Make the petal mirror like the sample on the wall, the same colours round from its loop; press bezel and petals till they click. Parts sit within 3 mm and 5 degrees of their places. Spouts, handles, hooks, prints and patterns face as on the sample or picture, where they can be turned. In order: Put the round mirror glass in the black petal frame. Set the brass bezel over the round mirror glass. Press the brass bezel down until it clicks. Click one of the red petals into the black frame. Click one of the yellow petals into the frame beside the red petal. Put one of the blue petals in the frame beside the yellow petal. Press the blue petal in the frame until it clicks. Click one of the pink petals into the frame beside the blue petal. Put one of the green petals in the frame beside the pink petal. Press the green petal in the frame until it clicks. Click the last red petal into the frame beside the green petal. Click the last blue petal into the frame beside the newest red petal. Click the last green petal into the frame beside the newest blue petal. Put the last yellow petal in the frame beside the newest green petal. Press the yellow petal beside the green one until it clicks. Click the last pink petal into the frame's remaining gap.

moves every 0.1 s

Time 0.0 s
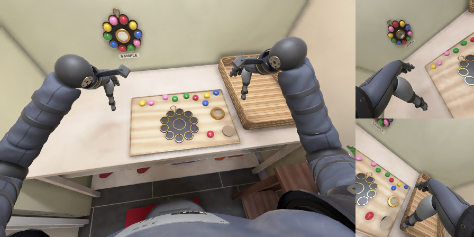C556 R557603354500600500488500599096t515488623i521606624m504606625r487607622l472604602e602604283 L444608346500600500512500401096t515512623i521394624m504394625r487393622l472396602e394597273

hold
B500500504
B500500516
B500500532
R498500500 L498500499 B500500546
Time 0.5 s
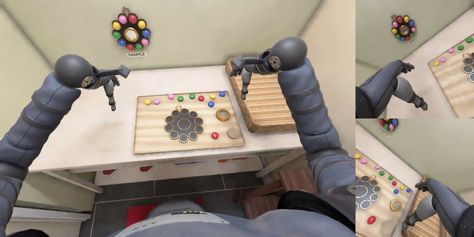C556 R557604354500600500488500599096t515488623i521606624m504606625r487607622l472604602e602604281 L443607346500600500512500401096t515512623i521394624m504394625r487393622l472396602e394597275

L497500499 B500500557
R497499500 B500500565
B500500569
B500500569
B500500565
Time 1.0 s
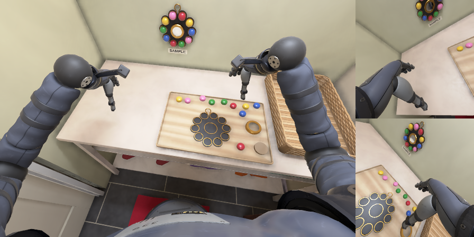C556 R556603354500600500488500599096t515488623i521606624m504606625r487607622l472604602e603604280 L443608346500600500512500401096t515512623i521394624m504394625r487393622l472396602e395597276

B500500558
B500500548
B500500535
R502500500 B500500520
L502500500
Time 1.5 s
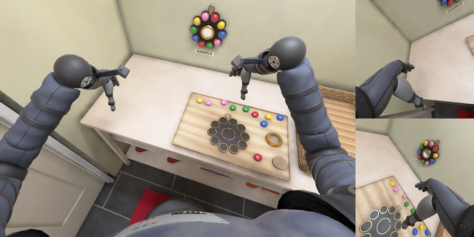C556 R557603354500600500488500599096t515488623i521606624m504606625r487607622l472604602e602604283 L443608346500600500512500401096t515512623i521394624m504394625r487393622l472396602e394597273

R503500499 L502500501
hold
hold
R499500500
hold
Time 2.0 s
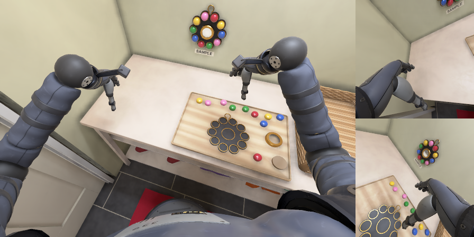C556 R557603354500600500488500599096t515488623i521606624m504606625r487607622l472604602e602604283 L443608346500600500512500401096t515512623i521394624m504394625r487393622l472396602e394597273

hold
hold
hold
Ri498500500m500487500r500495501
Ri496500500m500461491r500472499l501485506
Ri495500500m501444468r501440477l505454502
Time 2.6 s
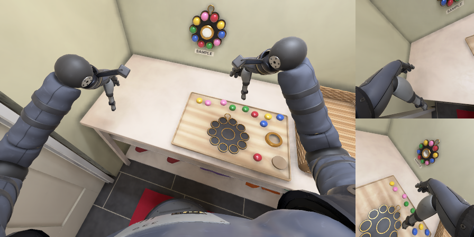C556 R557603354500600500488500599094t515488623i519606624m504589624r487597623l472601604e602604283 L443608346500600500512500401096t515512623i521394624m504394625r487393622l472396602e394597273

Rm502455454r502442452l507437477
Ri498500500m502478461r505468448l506454454
Rr502494469l504483458
Rr500500489l501499481
Rm500500498l500502495
